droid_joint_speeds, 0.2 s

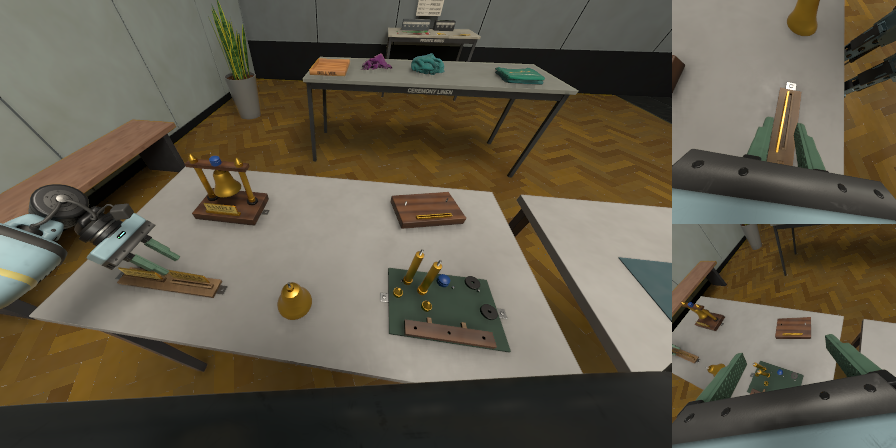R joints 49 88 22 117 -77 86 17, 404 -421 1290, 71 25 -65, 30 -95 -4, 110. L joints 60 57 -33 79 -79 97 -91, 472 386 906, -13 -59 -79, -98 22 -1, 30. Torso joints 453. Base. Camera 165 -3 1366, 67 -3 -74, -4 -100 0

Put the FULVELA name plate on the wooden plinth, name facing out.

[0.00, 0.00, 0.00, 0.00, 0.00, 0.00, 0.00, 0.00, -0.11, -0.05, -0.05, 0.02, -0.09, -0.14, -0.03, 0.73, 0.000, 0.000, 0.000, 0.00]
